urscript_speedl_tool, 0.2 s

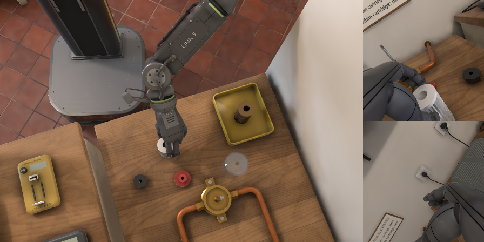R -362 516 145, 93 3 -35, -34 35 -87, 81, tips 13 -10 103, 18 89 104, 3 90 105, -11 90 102, -24 88 86. L -44 891 165, -10 95 -30, -46 22 86, 37, tips 13 -15 104, 20 -64 105, 5 -65 105, -8 -33 53, -17 -33 48. Base. Camera 960, 0 97 25, 100 0 0

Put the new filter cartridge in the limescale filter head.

speedl(in_tool([0.000, 0.000, 0.000, 0.00, 0.00, 0.00]), a=5) # right
rq_move(0) # right
set_thumb([0.000, 0.000, 0.000]) # right
set_index([0.000, 0.000, 0.000]) # right
set_middle([0.000, 0.000, 0.000]) # right
set_ring([0.000, 0.000, 0.000]) # right
set_little([0.000, 0.000, 0.000]) # right
speedl(in_tool([0.014, -0.029, -0.074, 0.00, 0.00, 0.00]), a=5) # left
rq_move(185) # left
set_thumb([0.000, 0.000, 0.000]) # left
set_index([-0.001, 0.008, -0.001]) # left
set_middle([0.000, 0.007, -0.003]) # left
set_ring([0.000, 0.000, 0.000]) # left
set_little([0.000, 0.000, 0.000]) # left
set_base([0.000, 0.000, 0.00])
